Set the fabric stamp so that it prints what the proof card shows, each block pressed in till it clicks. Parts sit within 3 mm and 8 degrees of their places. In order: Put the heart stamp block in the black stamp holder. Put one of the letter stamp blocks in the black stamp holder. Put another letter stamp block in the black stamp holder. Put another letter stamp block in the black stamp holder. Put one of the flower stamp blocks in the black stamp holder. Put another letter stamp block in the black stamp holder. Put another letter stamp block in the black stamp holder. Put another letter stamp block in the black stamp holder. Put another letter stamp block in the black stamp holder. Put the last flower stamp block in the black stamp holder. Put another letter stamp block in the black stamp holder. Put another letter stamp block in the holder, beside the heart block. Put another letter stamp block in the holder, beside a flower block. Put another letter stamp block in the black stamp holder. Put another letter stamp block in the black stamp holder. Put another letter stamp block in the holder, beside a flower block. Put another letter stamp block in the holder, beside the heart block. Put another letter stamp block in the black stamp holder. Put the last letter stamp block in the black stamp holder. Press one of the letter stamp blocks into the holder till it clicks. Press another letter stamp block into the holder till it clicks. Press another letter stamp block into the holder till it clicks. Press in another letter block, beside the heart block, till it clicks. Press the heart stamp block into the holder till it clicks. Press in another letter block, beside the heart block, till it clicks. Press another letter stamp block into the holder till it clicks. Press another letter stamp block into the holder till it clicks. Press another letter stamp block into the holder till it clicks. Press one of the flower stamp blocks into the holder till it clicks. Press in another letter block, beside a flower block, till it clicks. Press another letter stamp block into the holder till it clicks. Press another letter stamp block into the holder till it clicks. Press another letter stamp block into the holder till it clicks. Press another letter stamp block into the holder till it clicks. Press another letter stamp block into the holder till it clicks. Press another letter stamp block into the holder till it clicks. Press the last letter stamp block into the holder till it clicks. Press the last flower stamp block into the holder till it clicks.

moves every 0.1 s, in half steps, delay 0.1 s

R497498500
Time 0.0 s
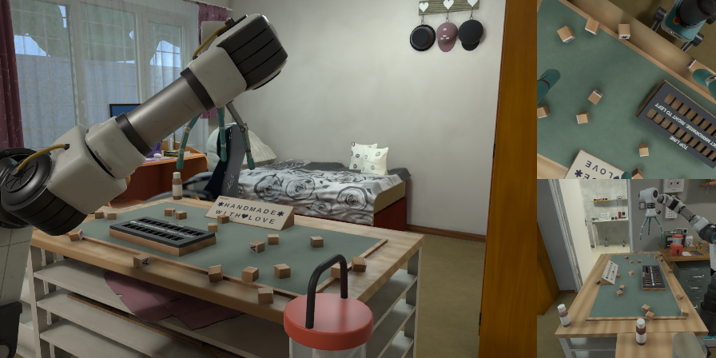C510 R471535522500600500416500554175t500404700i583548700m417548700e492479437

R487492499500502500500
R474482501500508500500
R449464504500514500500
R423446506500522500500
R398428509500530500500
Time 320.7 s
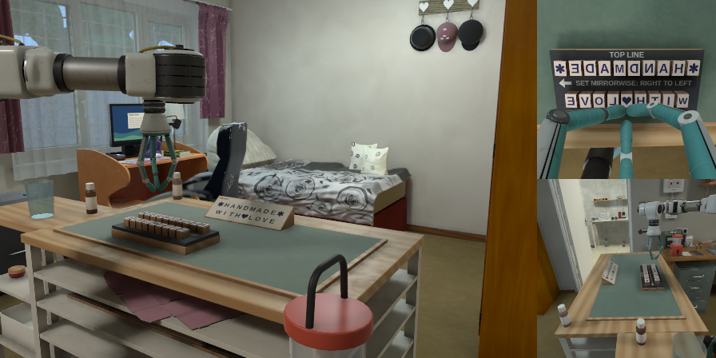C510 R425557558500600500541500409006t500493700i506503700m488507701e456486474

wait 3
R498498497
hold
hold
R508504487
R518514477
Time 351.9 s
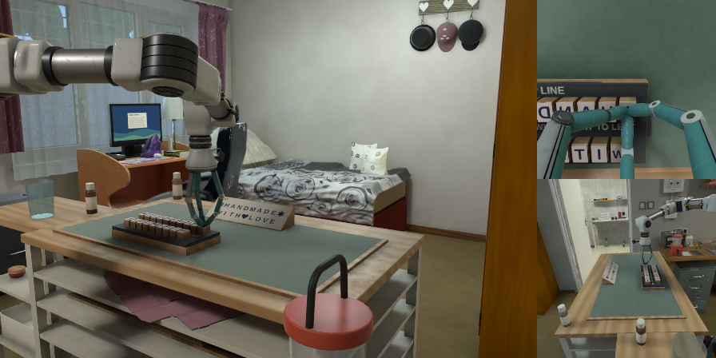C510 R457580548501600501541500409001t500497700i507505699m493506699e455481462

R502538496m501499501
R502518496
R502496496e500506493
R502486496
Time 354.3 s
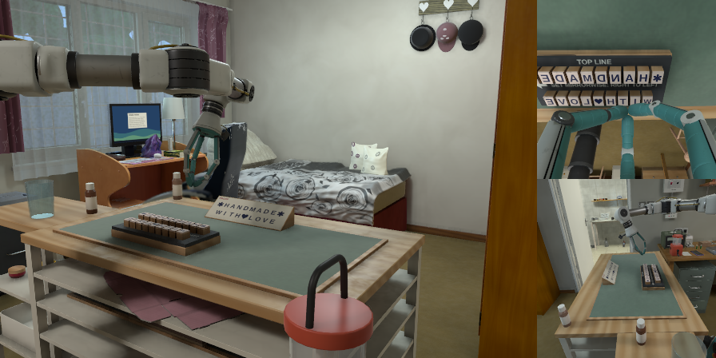C510 R447554563474589464544478413002t500495701i508505700m494505700e455482500

R467504543485500510500
R477504524
hold
hold
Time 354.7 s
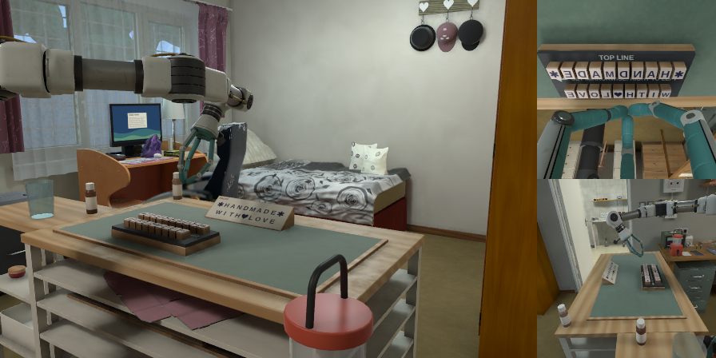C510 R441554571467583454547472416002t500495701i508505700m494505700e450485515

hold
hold
Rt500496499i505502499m495501499
Rt500493500i510505502m490504501
Rt500492501i510506503m490504502
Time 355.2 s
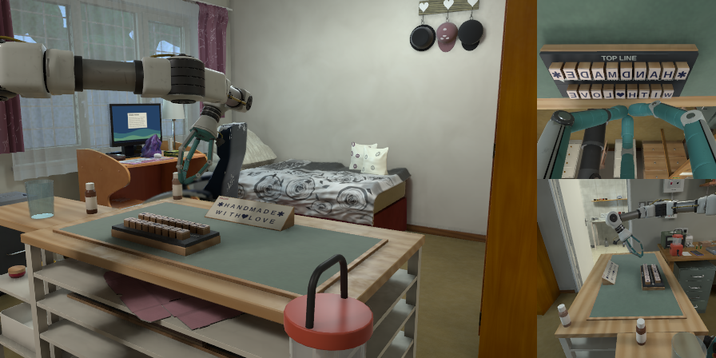C510 R441554571467583454546472416003t500495700i508505700m493506700e450485516

Rt500490502i511507503m489506503
Rt500490501i509505501m490506501
Rt500491501i508504500m492505501
Rt500491501i508504500m492505500
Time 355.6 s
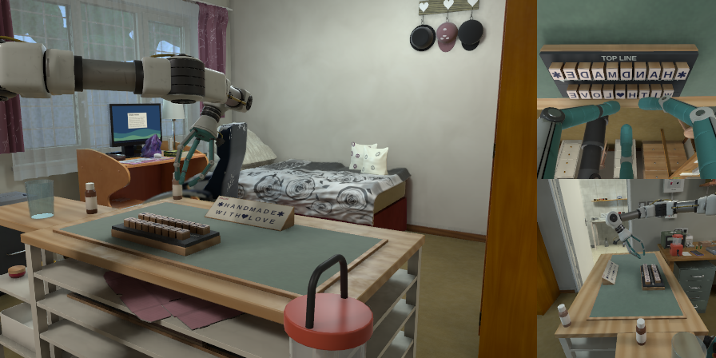C510 R441554571467583454546472416032t500482702i522513703m479512702e450485516

Rt500491501i508505500m492505500
Rt500492500i508505500m492505500
Rt500492500i508505500m492505500
Rt500492500i508505500m492504500
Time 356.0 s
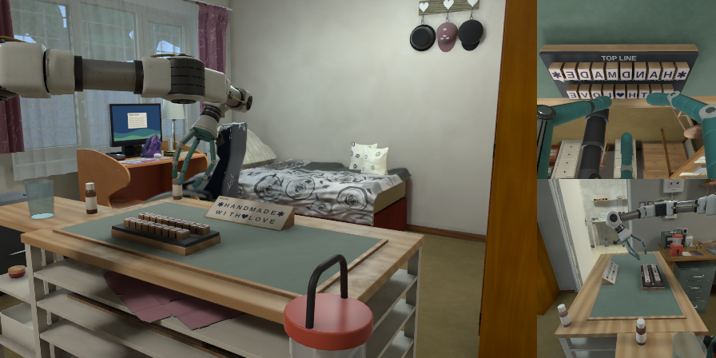C510 R441554571467583454546472416055t500471703i532518703m469518702e450485516

Rt500491500i508505499m492504499
Rt500492500i507504499m492504499
Rt500492500i507504499m493504499
Rt500492499i508504499m492505499
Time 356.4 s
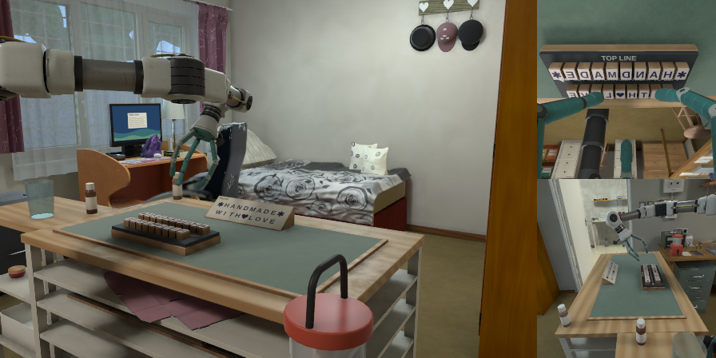C510 R441554571467583454546472416078t500460703i542524702m459524702e450485516

Rt500493499i508504499m492505499
Rt500493498i508504498m492505498
Rt500492499i505503499m494503499
Rt500491499i503502499
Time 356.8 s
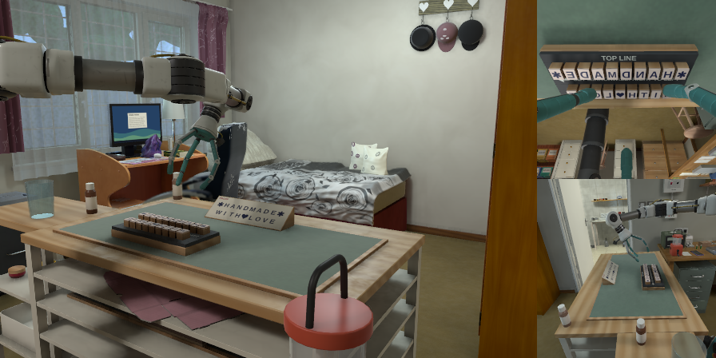C510 R441554571467583454546472416099t500450701i551529700m449530700e450485516

Rt500491499
Rt500493499
hold
hold
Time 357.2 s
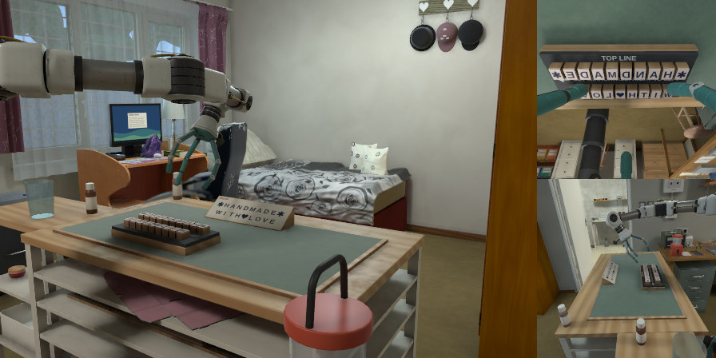C510 R441554571467583454546472416111t500439700i554531700m446531700e450485516

hold
hold
hold
hold
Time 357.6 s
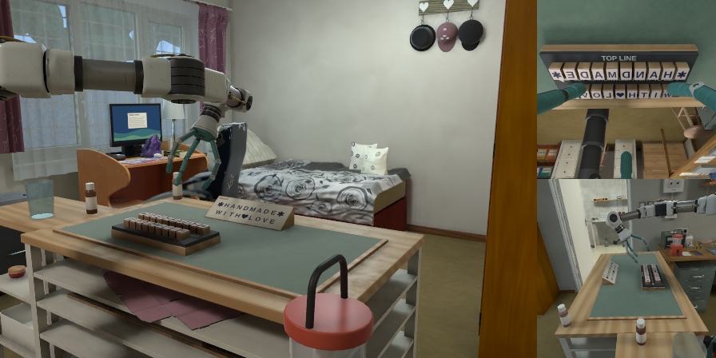C510 R441554571467583454546472416112t500437700i554531700m446531700e450485516

done
